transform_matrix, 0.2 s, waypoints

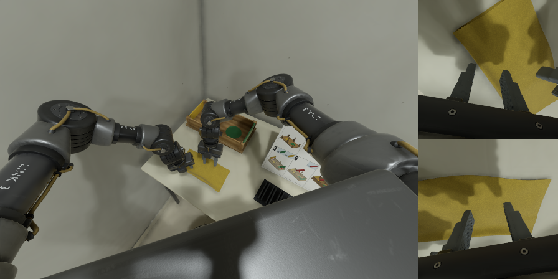R 460 -122 45, -22 8 -97, -55 -83 6, 46. L 463 -3 50, 13 -18 -97, -3 -98 18, 38. Head -16 55. Camera 120 -20 753, 55 -16 -82, -28 -96 0
right matrix: 0.804 -0.552 -0.222 0.460 -0.549 -0.832 0.079 -0.122 -0.228 0.059 -0.972 0.045; gripper: 0.046
left matrix: 0.991 -0.031 0.127 0.463 -0.008 -0.983 -0.183 -0.003 0.130 0.181 -0.975 0.050; gripper: 0.038
head: -0.279 0.958

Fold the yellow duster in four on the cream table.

right matrix: 0.708 -0.676 -0.202 0.476 -0.660 -0.736 0.152 -0.122 -0.251 0.026 -0.968 0.043
left matrix: 0.980 -0.155 0.126 0.458 -0.133 -0.977 -0.169 -0.010 0.149 0.149 -0.977 0.049
